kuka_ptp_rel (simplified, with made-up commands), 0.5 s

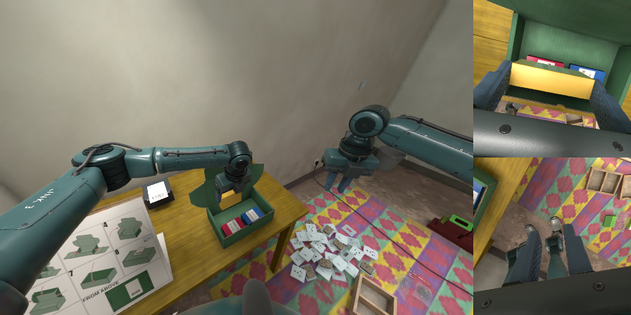R joints 83 50 -75 100 87 -100 54, 474 -248 1074, 0 0 -100, -10 -100 0, 26. L joints 82 19 -93 88 69 -90 108, 507 71 973, 19 16 -97, 61 -79 -1, 85. Torso joints 474. Base. Camera 117 9 1418, 81 8 -58, 10 -100 0

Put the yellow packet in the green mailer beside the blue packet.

R: PTP_REL {A1 0.01, A2 -0.01, A3 0.00, A4 0.08, A5 -0.01, A6 -0.01, A7 0.09}
L: PTP_REL {A1 -6.41, A2 -19.09, A3 -0.75, A4 -35.41, A5 -3.09, A6 9.56, A7 -13.41}
L: GRIP(83.0)
